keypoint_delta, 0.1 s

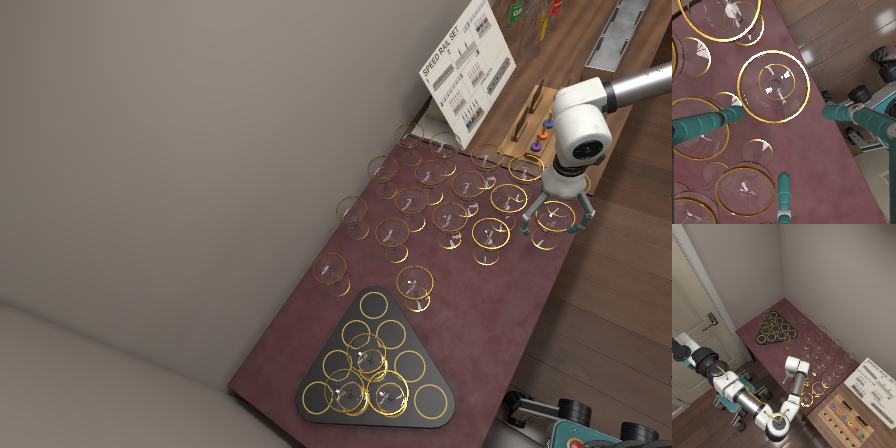R 319 913 522, 0 100 0, -6 0 -100, 94, tips 0 -54 200, 46 27 200, -46 27 200. Base. Camera 1069, -17 83 53, 98 20 0

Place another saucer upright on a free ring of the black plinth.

R530507527501501505500501496i500500500m500500500 B500500500
